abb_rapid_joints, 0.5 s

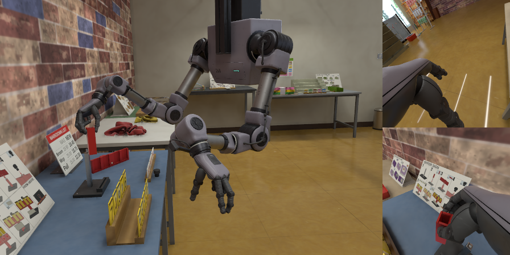R joints 29 4 98 22 -85 22, 626 -213 288, 5 47 -88, 99 -11 0, 25, tips 15 26 124, 22 66 125, 5 66 125, -12 42 56, -28 39 51. L joints 15 2 89 -37 -102 99, 478 397 160, 17 4 -98, 26 -97 0, 96, tips 15 12 123, 26 -105 124, 5 -106 125, -11 -40 66, -27 -38 59. Torso joints 549. Base. Camera 958 1079 551, -52 -83 -21, -84 54 -3
T_ROB_R: MoveAbsJ [29.1,4.0,97.9,22.0,-84.6,21.6], vmax, fine, tool0;
T_ROB_R: g_MoveTo 25.1;
T_ROB_R: Set_thumb [14.7,25.7,123.9];
T_ROB_R: Set_index [22.1,65.6,125.2];
T_ROB_R: Set_middle [5.0,65.9,124.7];
T_ROB_R: Set_ring [-11.7,42.1,56.3];
T_ROB_R: Set_little [-27.6,39.3,51.3];
T_ROB_L: MoveAbsJ [15.1,1.9,88.6,-37.2,-101.6,99.5], vmax, fine, tool0;
T_ROB_L: g_MoveTo 96.0;
T_ROB_L: Set_thumb [15.0,12.3,123.0];
T_ROB_L: Set_index [25.9,-105.4,124.4];
T_ROB_L: Set_middle [5.0,-106.2,125.3];
T_ROB_L: Set_ring [-11.3,-39.9,66.0];
T_ROB_L: Set_little [-27.0,-37.6,59.5];
Set_torso [549.0];
Set_base [0.0,0.0,0.0];

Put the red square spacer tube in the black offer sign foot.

T_ROB_R: MoveAbsJ [26.6,10.6,100.9,11.6,-82.2,42.0], vmax, fine, tool0;
T_ROB_R: g_MoveTo 10.3;
T_ROB_R: Set_thumb [16.6,41.7,119.9];
T_ROB_R: Set_index [21.2,57.1,122.9];
T_ROB_R: Set_middle [5.0,58.2,121.9];
T_ROB_R: Set_ring [-11.5,41.7,56.4];
T_ROB_R: Set_little [-27.2,39.0,52.1];
T_ROB_L: MoveAbsJ [15.1,1.8,88.5,-37.4,-101.6,99.5], vmax, fine, tool0;
T_ROB_L: Set_thumb [15.0,11.9,123.1];
T_ROB_L: Set_ring [-11.1,-39.8,66.2];
T_ROB_L: Set_little [-26.8,-37.4,59.8];
Set_base [0.0,-0.1,0.0];
